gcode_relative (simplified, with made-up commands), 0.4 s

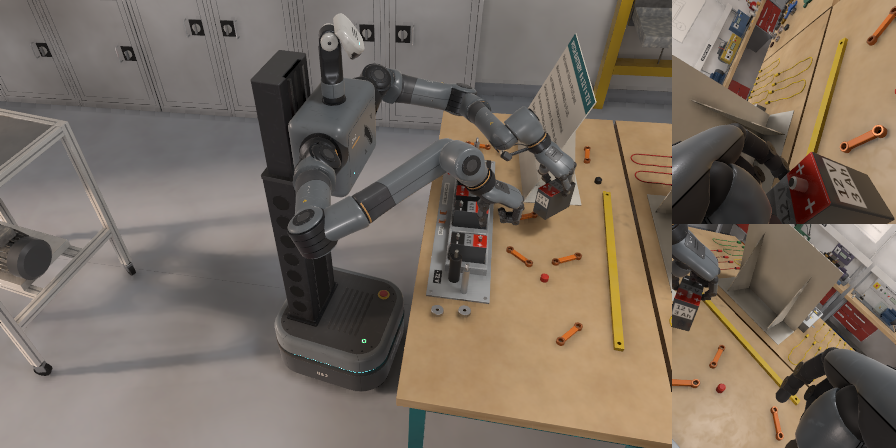R 563 -250 302, 0 1 -100, 94 34 0, 38, tips 17 9 123, 27 84 125, 6 44 74, -13 41 66. L 681 79 174, 19 28 -94, -89 46 -5, 26, tips 15 -17 123, 26 -73 125, 6 -44 65, -13 -41 58. Base. Camera 624 -1269 1229, -31 66 -68, 93 37 -7

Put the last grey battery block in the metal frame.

T1 G91 G1 X0.0 Y0.0 Z0.0 A0.0 B0.0 C0.0 S37.9
T2 G91 G1 X-69.3 Y-45.8 Z40.2 A-0.1 B-0.1 C-15.8 S10.9
T2 M100 (middle) 0.0 -1.0 -1.5
T2 M100 (ring) -0.1 -0.9 -0.8
